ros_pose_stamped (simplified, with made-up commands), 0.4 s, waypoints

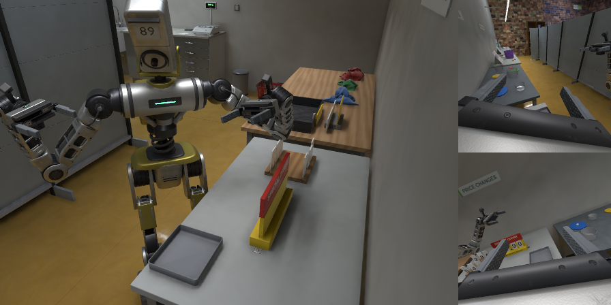R 288 -333 429, 72 69 -7, 68 -72 -12, 110. L 423 163 427, 45 -89 -7, -87 -42 -26, 110. Base. Camera 1216 -153 777, -83 30 -47, 34 94 1
right_pose: {position: {x: 0.2878, y: -0.3333, z: 0.4295}, orientation: {x: -0.694, y: -0.232, z: -0.615, w: 0.294}}
right_gripper: {position: 0.1100}
left_pose: {position: {x: 0.4227, y: 0.1630, z: 0.4272}, orientation: {x: 0.567, y: -0.462, z: 0.623, w: 0.277}}
left_gripper: {position: 0.1100}
base: {forward: 0.0000, left: 0.0000, turn_left: 0.000}

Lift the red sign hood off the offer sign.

right_pose: {position: {x: 0.2874, y: -0.3327, z: 0.4299}, orientation: {x: -0.694, y: -0.232, z: -0.616, w: 0.294}}
left_pose: {position: {x: 0.4221, y: 0.1639, z: 0.4276}, orientation: {x: 0.566, y: -0.462, z: 0.624, w: 0.277}}
base: {forward: 0.0005, left: 0.0000, turn_left: 0.201}
